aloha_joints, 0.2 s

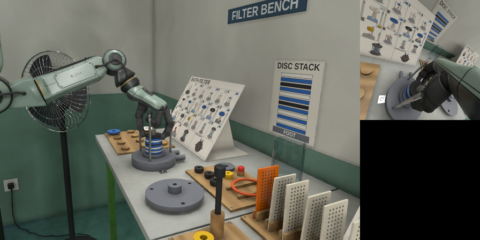R joints -38 -7 117 -22 -80 36, 455 213 99, 0 0 -100, 100 0 0, 52, tips 19 20 149, 31 90 150, 8 91 150, -14 52 67. Torso joints 769. Base. Camera 657 -651 353, -13 97 -23, 99 13 1
[-0.657, -0.128, 2.048, -0.386, -1.399, 0.625, 0.45, 0.019, 0.020, 0.149, 0.031, 0.090, 0.150, 0.008, 0.091, 0.150, -0.014, 0.052, 0.067, 0.769, 0.000, 0.000, 0.000]

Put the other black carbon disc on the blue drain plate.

[-0.658, -0.128, 2.048, -0.387, -1.399, 0.626, 0.48, 0.019, 0.017, 0.149, 0.031, 0.093, 0.150, 0.008, 0.094, 0.150, -0.014, 0.052, 0.067, 0.769, 0.000, 0.000, 0.000]
